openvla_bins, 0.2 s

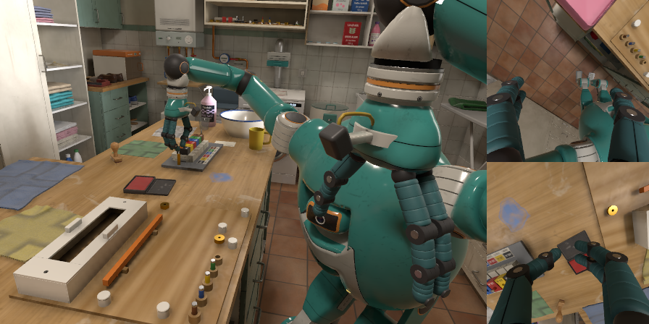R -203 -56 1005, -5 93 37, -50 30 -81, 20, tips 0 -19 145, 12 18 147, -12 18 147. L 131 81 340, -5 93 36, -46 -35 82, 126, tips 0 75 145, 12 -74 147, -12 -74 147. Base. Camera 485, 5 -93 -36

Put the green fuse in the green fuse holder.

134 144 88 132 75 108 39 128 128 128 128 128 128 128 128 128 128 128 128 128 128 128 255 128 128 128 128 128 128 128 128 128 128 128 128
